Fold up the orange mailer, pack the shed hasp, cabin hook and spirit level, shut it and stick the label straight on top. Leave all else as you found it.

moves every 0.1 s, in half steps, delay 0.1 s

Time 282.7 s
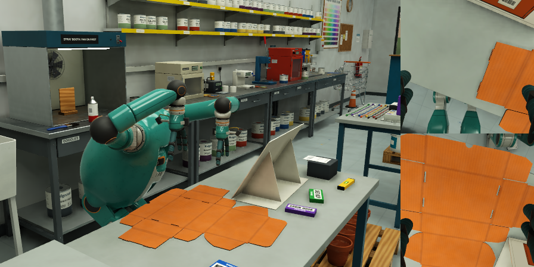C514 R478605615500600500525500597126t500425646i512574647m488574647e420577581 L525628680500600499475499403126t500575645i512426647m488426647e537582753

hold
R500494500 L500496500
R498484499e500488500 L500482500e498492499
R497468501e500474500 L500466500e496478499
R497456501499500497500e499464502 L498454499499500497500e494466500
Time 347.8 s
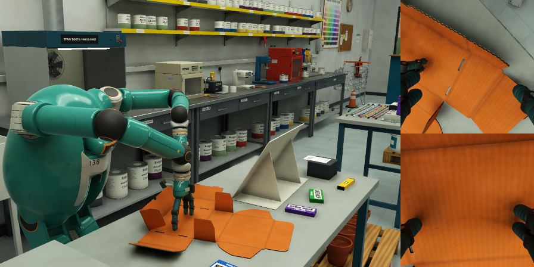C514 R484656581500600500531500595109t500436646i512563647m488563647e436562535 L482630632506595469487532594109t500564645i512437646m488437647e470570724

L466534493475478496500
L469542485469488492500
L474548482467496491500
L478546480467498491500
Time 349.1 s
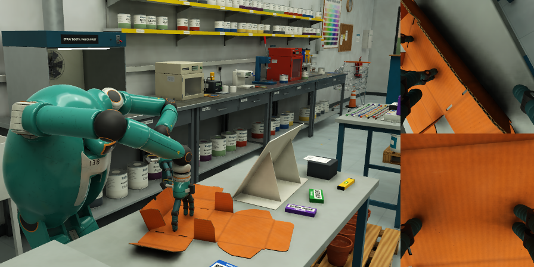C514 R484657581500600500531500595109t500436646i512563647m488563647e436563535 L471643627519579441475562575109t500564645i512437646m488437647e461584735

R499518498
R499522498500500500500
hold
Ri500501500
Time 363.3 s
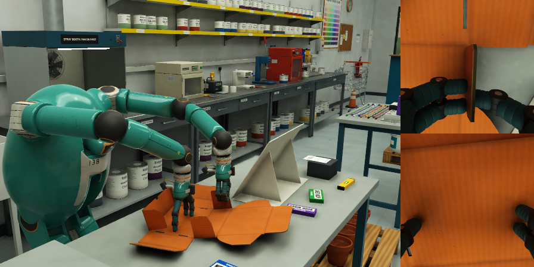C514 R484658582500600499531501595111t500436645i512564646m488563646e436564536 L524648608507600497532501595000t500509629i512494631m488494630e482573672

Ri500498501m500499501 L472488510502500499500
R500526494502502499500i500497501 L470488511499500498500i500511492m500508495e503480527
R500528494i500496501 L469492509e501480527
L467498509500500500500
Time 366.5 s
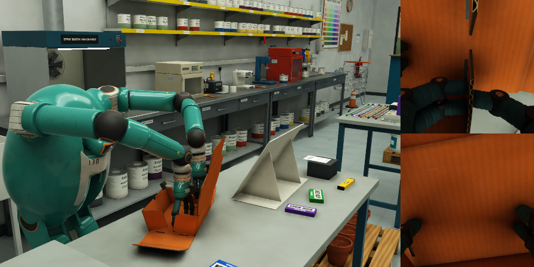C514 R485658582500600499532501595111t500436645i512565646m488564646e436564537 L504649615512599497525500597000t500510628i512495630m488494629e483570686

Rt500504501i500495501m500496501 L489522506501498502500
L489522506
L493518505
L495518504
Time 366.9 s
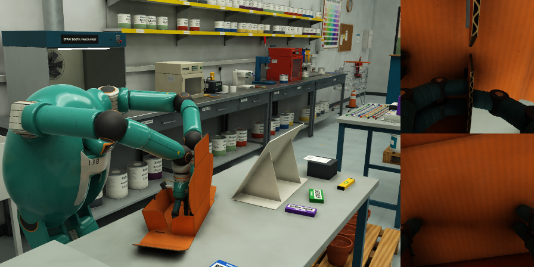C514 R485658582501600499532500595111t500436645i512565646m488564646e436564536 L502651616512599496525500597000t500510628i512495630m488494629e482570687

hold
Rt500503501i500496501m500497501
L495518504t500490497i500512491
Rt500502501i500497501
R497524492t500505502i500495501m500495501 L495520504
R498494494t500516502i500486502m500487502
R498458494t500529502i500476503m500477503 L495522504
R500426500t500534498i500473501m500473501 Lt500488493i500509496m500509496
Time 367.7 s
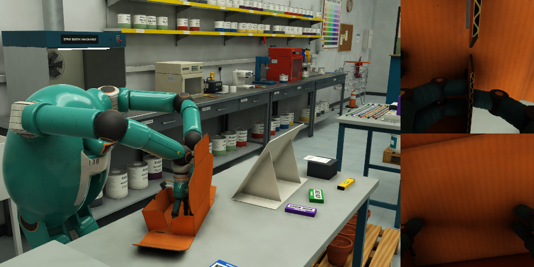C514 R484657581500600499532501595102t500441646i512561647m488560647e436564536 L501651616512599497524500597000t500510628i512495629m488494629e483571687

R498416501t500526496i500478499m500478499e487444488
R496422495503500501500t500480499i500505498m500506498e484448484
R497454492t500479500i500504494m500505495
Rt500490496i500497484m500497484 L495522504
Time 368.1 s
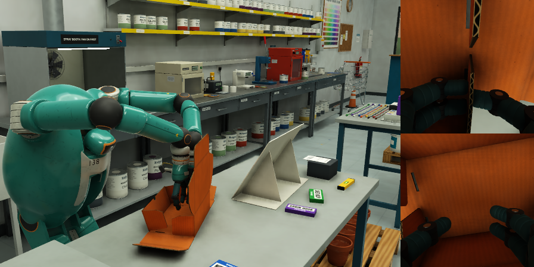C514 R484640581500600500532500595051t500468646i512536648m488536648e433552532 L501652616512599497524500597000t500510628i512495629m488494629e483571687

Rt500507492 L495524504
Rt500511489i500497493m500497493
R502500499t500506493i500499497m500499497
Rt500503496i500500499
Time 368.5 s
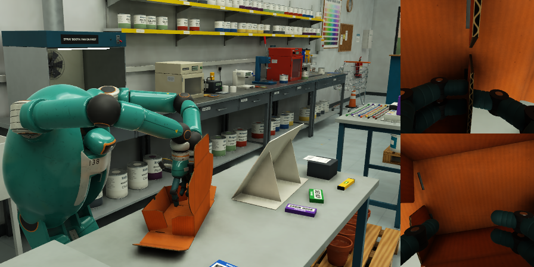C514 R484638580500600500532500595056t500460639i512533633m488533634e433552532 L502652616512599496524500597000t500510628i512494629m488494629e482571687

R502502499t500501498m500499498
Rt500502497
R502492499t500505498i500497499m500498499
R503470497501498497500t500510499i500491497m500492497
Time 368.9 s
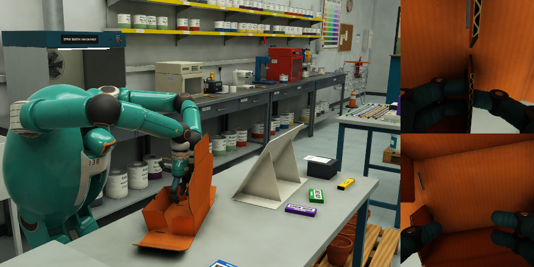C514 R484638580500600500532500595051t500464634i512533632m488533632e432551532 L502652616512599497524500597000t500510628i512494629m488494629e482571687

R496466472505498496500t500499501i500501500m500501500
R483482434511496496500t500497499i500503501m500503501
R474498409516496497500t500496498e438500414 L495524504503500501500
R471502400518496496500e428504415
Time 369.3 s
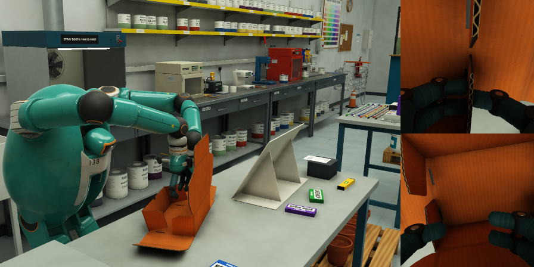C514 R482632574503600505530495595047t500467633i512531632m488531632e427549524 L502652616512599496525501597000t500510628i512494629m488494629e482571687

R471504400518496496500e423512421 L495522504
R473502401518496496500e422514430
R472508402516494497500e425518439
R472504402518494496500e429518449
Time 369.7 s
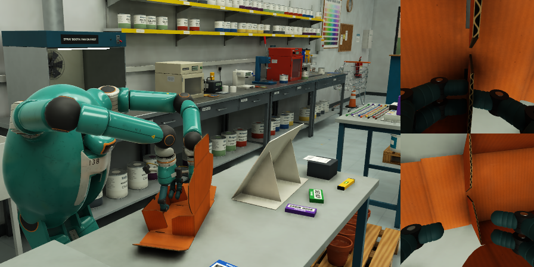C514 R476632552505598518527481594049t500466631i512533632m488533632e410551506 L502652616512599497525500597000t500510628i512494629m488494629e482571687

R473512406518496496500e435520459
R477526413516496497500
R483546428512498498500
R486568450510500499500
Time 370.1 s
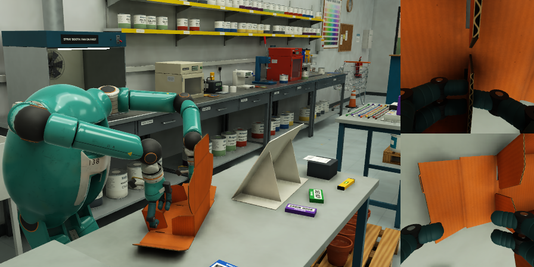C514 R470634532508595531523468592049t500466631i512533632m488533632e396555497 L502652616512599497525500597000t500510628i512494629m488494629e482571687

R494556472506500498500
R499528490
hold
hold
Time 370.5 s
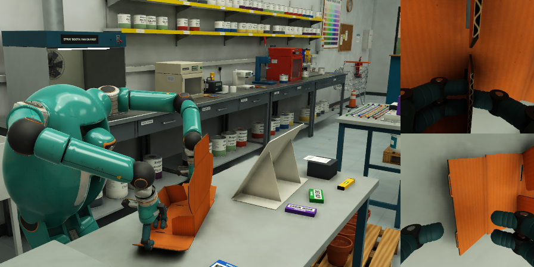C514 R468644525509593536522463590049t500466631i512533632m488533632e393562495 L502652616512599497525500597000t500510628i512494629m488494629e482571687

R501506502
R499528504
R499550509e511520502
R498558513e514522504
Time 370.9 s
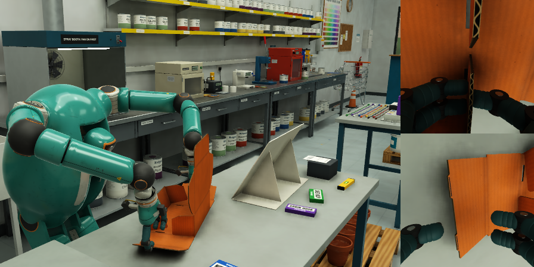C514 R468647526509593536522463590049t500466631i512533632m488533632e394563495 L502652616512599497525500597000t500510628i512494629m488494629e482571687

R500550517e512522504
R504528522e511512507 L495520504
R506508528
R508488529504500499500
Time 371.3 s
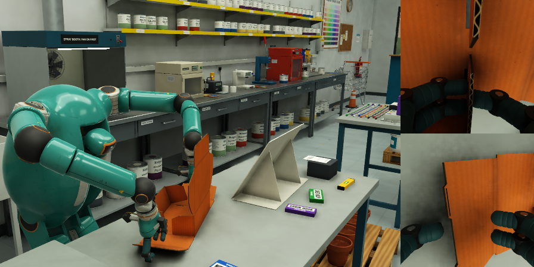C514 R467657529509593536522463590049t500466631i512533632m488533632e397567496 L502652616512599497525500597000t500510628i512494629m488494629e483571687

R507478525506500500500
R507466519508502499500
R507458519511500496500
R508452523513500495500
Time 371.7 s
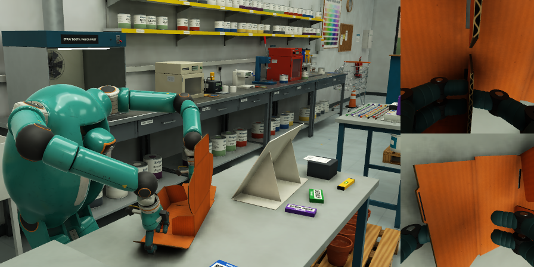C514 R469652535510591540522459588050t500466631i512533632m488533632e397566496 L502652616512599497525500597000t500510628i512494629m488494629e482571687

R507448527518500496500
R509444533520500495500e492488496
R511446536521500495500e495490498 L495522504
R513448542523498494500e497496499
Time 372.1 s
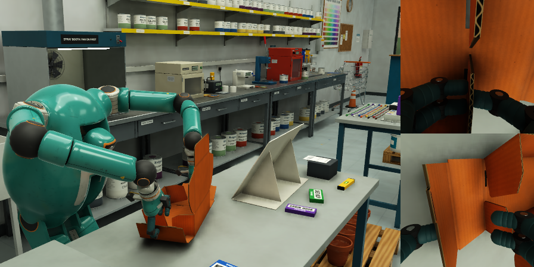C514 R470640541513585551521448583050t500465631i512533632m488533632e394563495 L502652616512599497524500597000t500510628i512494629m488494629e482571687

R513450548523498494500 L495520504
R514454552523500494500
R516460556524500496500
R517468560524500496500
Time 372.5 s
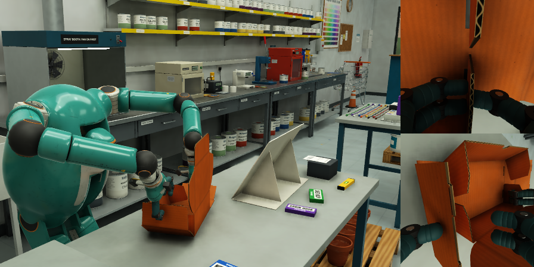C514 R473628552517575565518433572050t500465631i512533632m488533632e394563495 L502652616512599497524500597000t500510628i512494629m488494629e482571688

R518476564523500494500t500502500
R518486564520500495500
R514496550518500496500e515518507
R501502497518500496500e488528496
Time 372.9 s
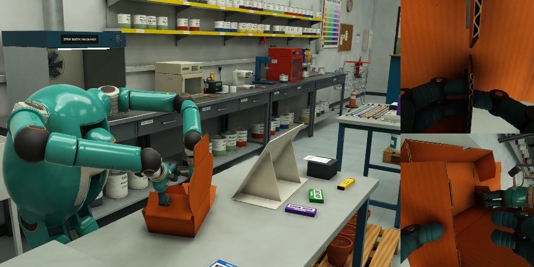C514 R476622566519562576515422561049t500466631i512533632m488533632e397568496 L501652616512599497525500597000t500510628i512494629m488494629e482571687

R487504439514500497500e458542483
R477510413509500497500e449544482
R477514411508500497500t500499500e457534486
R480514414506500498500e465530491
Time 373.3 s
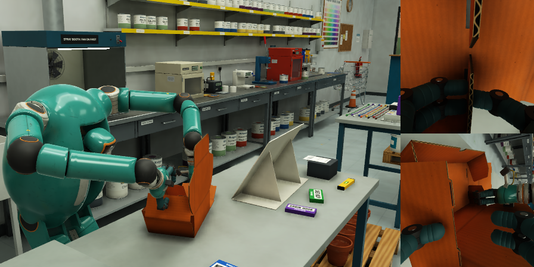C514 R474623557520554582513416552048t500467631i512533632m488533632e391575494 L501652616512599497525500597000t500510628i512494629m488494629e482571687

R479518416504500501500t500499500
R479526418
R481538422e487532500
R484548431e495538504
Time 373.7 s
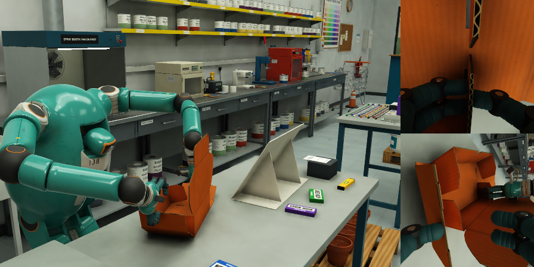C514 R470627539521550584512414549049t500466631i512533632m488533632e384580493 L501652616512599497525500597000t500510628i512494629m488494629e482571687

R487560445e505532507 L495522504
R496566472e512532511
R501572497500500500500e515536514 L496520506
R502548506
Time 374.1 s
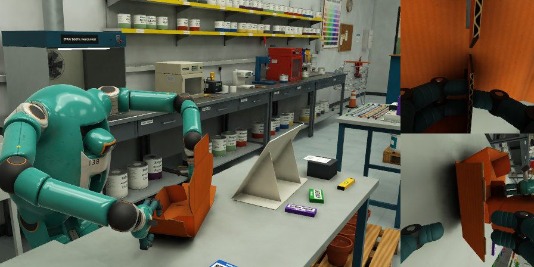C514 R467639527521550584512413549049t500466631i512533632m488533632e384588494 L501652616512599497524500597000t500510628i512494629m488494629e483571687

hold
hold
hold
hold
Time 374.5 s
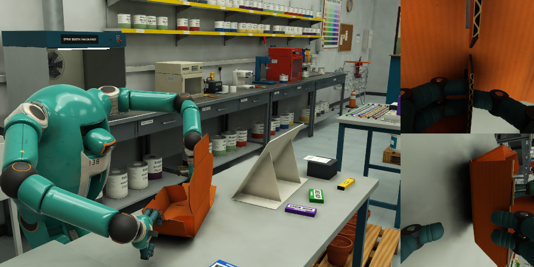C514 R467645528521550584512413549049t500466631i512533632m488533632e385591495 L501652616512599497525500597000t500510628i512494629m488494629e483571687

L495522504
R504500501
hold
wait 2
R506508523
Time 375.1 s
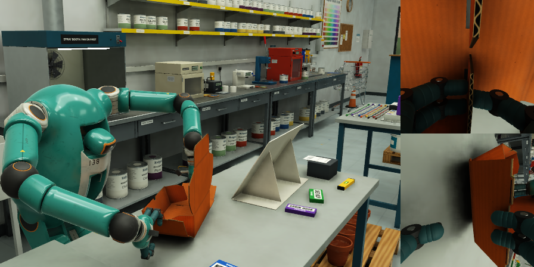C514 R467645528521550584512413549049t500466631i512533632m488533632e386591495 L501652616512599497524500597000t500510628i512494629m488494629e483571687

R509514550
R510500564 L496520506
R509482567
R509472567e498484494
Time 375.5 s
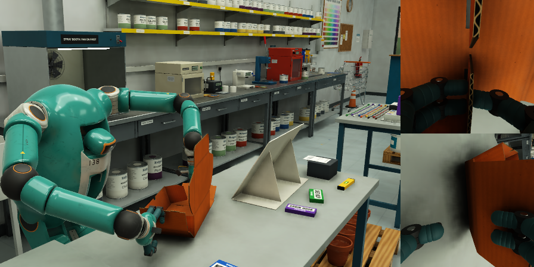C514 R469646537521550584512413549049t500466631i512533632m488533632e385592496 L501652616512599497525500597000t500510628i512494629m488494629e483571687

R508472565e502482495
R506478564
R502486561
R497496558498500501500
